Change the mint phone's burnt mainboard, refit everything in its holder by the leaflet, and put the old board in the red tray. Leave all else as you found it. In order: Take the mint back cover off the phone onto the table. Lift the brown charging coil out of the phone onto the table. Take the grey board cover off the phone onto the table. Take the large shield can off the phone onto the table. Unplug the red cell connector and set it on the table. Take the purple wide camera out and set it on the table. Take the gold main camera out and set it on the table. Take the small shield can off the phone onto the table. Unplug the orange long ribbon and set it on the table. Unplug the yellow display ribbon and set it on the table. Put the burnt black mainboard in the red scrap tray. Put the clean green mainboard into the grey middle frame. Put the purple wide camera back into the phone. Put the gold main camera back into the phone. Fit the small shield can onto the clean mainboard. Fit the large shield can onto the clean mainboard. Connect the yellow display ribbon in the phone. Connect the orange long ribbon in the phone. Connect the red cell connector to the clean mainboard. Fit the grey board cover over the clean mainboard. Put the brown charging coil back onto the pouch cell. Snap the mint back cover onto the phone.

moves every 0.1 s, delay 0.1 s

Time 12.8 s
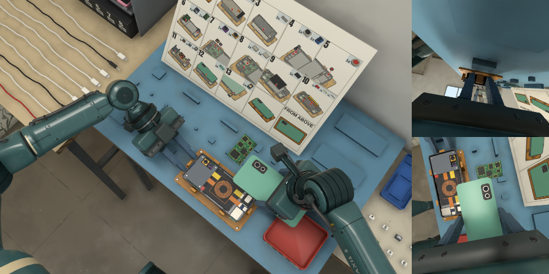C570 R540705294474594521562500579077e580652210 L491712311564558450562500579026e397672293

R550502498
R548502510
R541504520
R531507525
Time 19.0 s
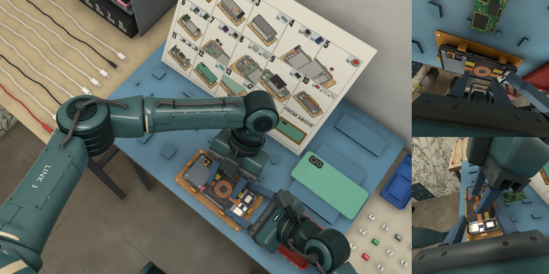C570 R517703289436558551562500578063e578672191 L509704295471586458581499441050e451650310

L500500500501502500500
hold
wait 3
R499500500
hold
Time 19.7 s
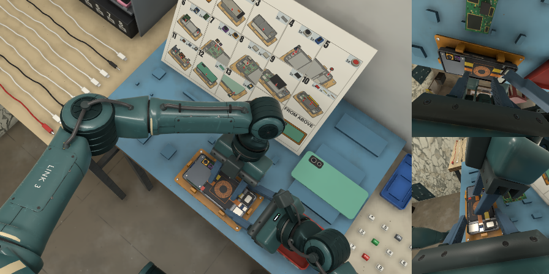C570 R517703289436558551562500578063e578672191 L509704295470587461579500438050e451649310

hold
hold
R500505501500500501500 L500505500
R499511501 L500509500500501501500
R499515500500500501500 L500510499
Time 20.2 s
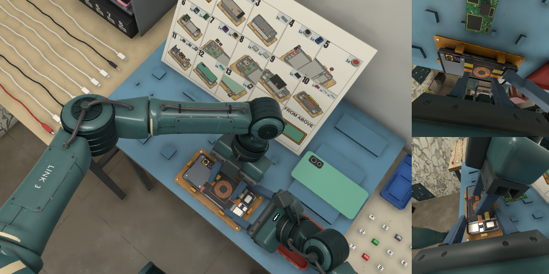C570 R517706289436557551562500578063e577674191 L509706295469587461578500438050e452650309

R500516500 L500508499
R501514499
hold
hold
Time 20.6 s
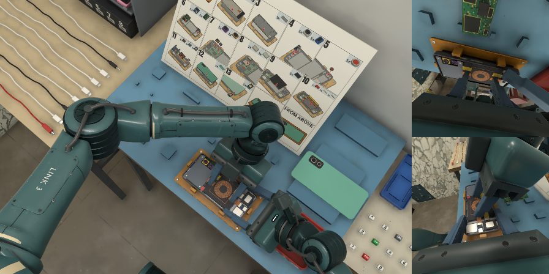C570 R516707290435555552562499578063e576675191 L509707295469587461578500438050e452651309

L500502501500500500494
hold
L499502501500500500494
hold
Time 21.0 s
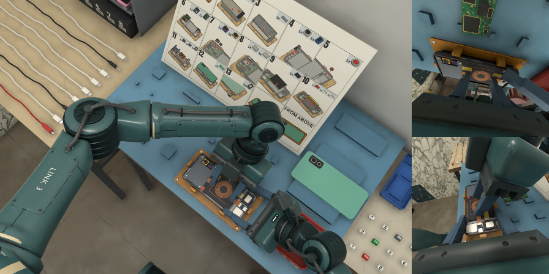C570 R516707290435555553562499578063e576675190 L509707295469587461578500438044e452651309

hold
R501514498 L500502501499500501494
L500501501
L500499501500500500500
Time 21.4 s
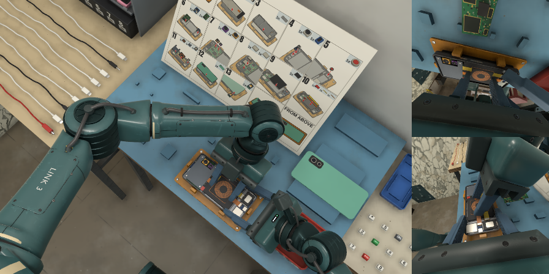C570 R516707290435555553562499578063e576675190 L509707295469586460578500438043e452651309

L500498501
L500497501
hold
hold
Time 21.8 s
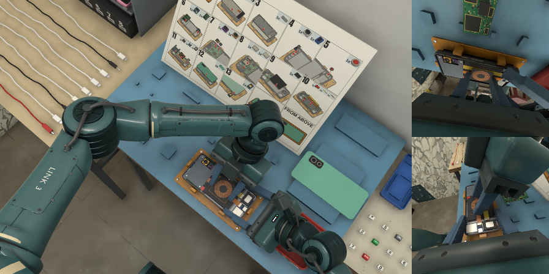C570 R516707290435555552562499578063e576675190 L509706295469587461578500438043e452651309

L500498500
L500495500
L501495501
hold
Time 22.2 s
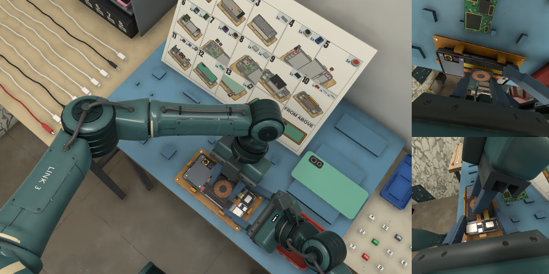C570 R516707290435555552562499578063e576675190 L509705295469587461578500438043e452650309

hold
L500500501
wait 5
L501502501
hold
hold
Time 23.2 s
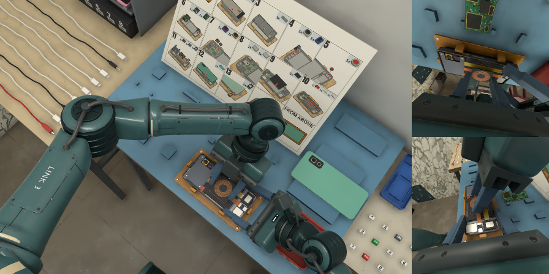C570 R516707290435555552562499578063e576675190 L509705295469587461578500438043e452650309

hold
L493500506
L485499513
L476500520
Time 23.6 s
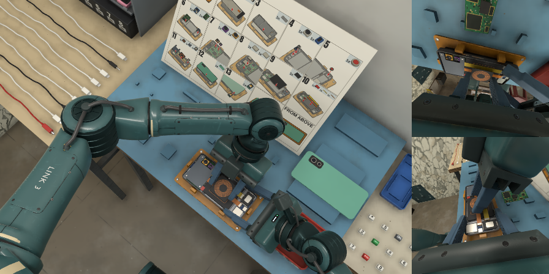C570 R516707290435555552562499578063e576675190 L507705296469587461578500438043e449650310

L470501524e472495508
L466501526e470493508
L466500527
L466500528
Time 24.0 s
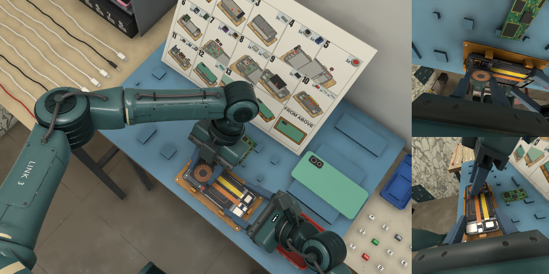C570 R516707290435555552562499578063e576675190 L494704306469587461578500438043e436648313

L466502527
L469506525
L475511521
L485516513
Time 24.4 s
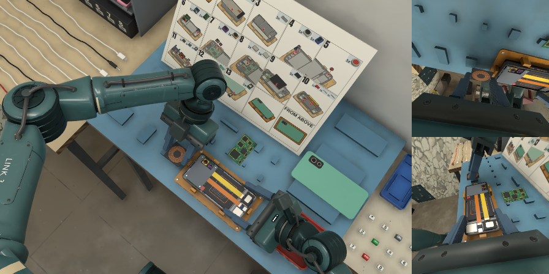C570 R516707290435555552562499578063e576675190 L482705315469587461578500438043e428647314

L494519505
L499515501
L501510501
hold
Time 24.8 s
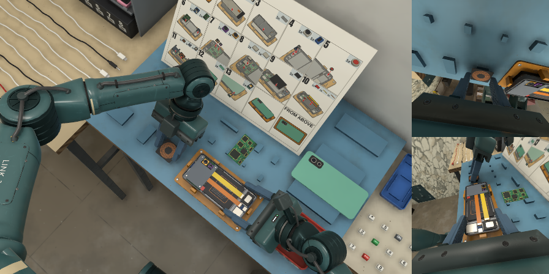C570 R516707290435555552562499578063e576675190 L477712318469587461578500438043e426649313

hold
hold
L500503501500500500514
L500503501500500500511
hold
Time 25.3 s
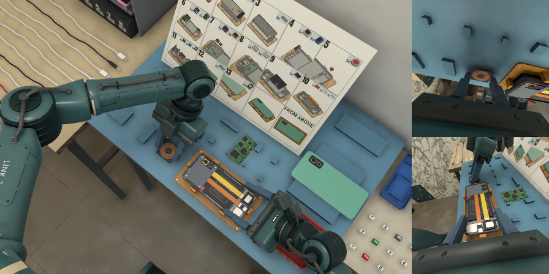C570 R516707290435555552562499578063e576675190 L477713319469587461578500438050e426649313

hold
L501497501
L501491501
L502486500
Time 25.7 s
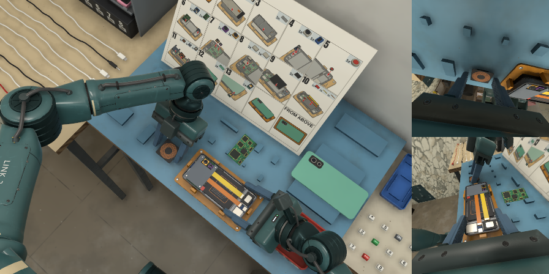C570 R516707290435555552562499578063e576675190 L477712319469587461578500438054e426649313

L505482498
L516484494500500500460e510493502
L532490488500500500460e526496501
L541497484500500501462e536501498
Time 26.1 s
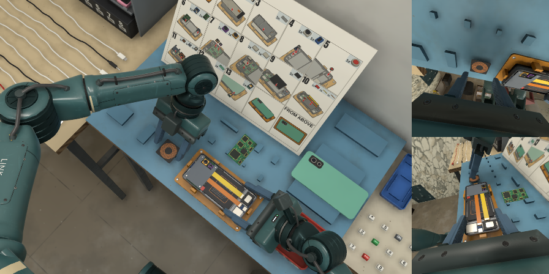C570 R516707290435555552562499578063e576675190 L482705317469587461578500438046e431646314

L543500483e538504495
L539501485e535503494
L533501487e531501494
L524502491
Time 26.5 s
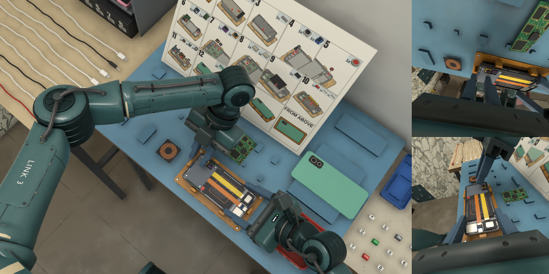C570 R516707290435555552562499578063e576675190 L499704310468587461578501438013e446647312

L515504495
L508504498
hold
hold
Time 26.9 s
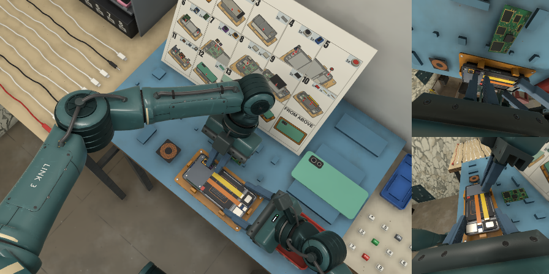C570 R516707290435555552562499578063e576675190 L505705308468587461578501438013e450648310

hold
L501503501499500499500
L501505501
L501507501
L501507500
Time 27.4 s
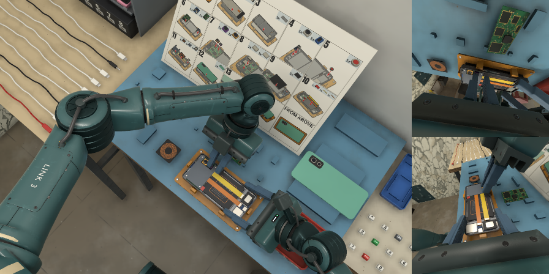C570 R516707290435555552562499578063e576675190 L505706308469587461578499438013e450649310

hold
L500502501
L500502501500500500496
hold
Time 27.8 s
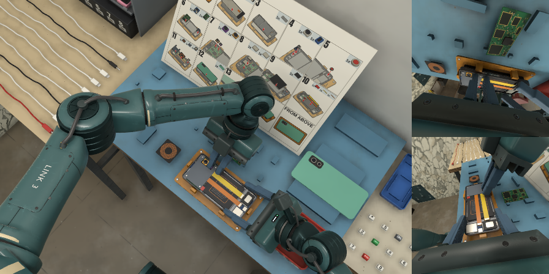C570 R516707290435555552562499578063e576675190 L505707307469587461578499438012e450649310

L500502501500500500497
hold
L500501500
L500500500
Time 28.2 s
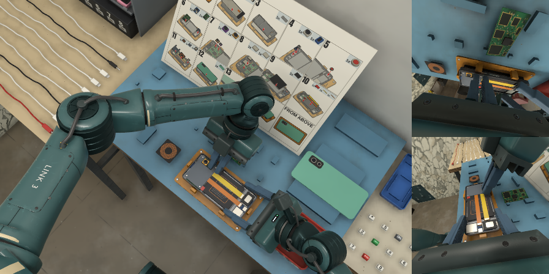C570 R516707290435555552562499578063e576675190 L505707308470587461578499438008e450649310

L500498501
L500498501
hold
L501500501
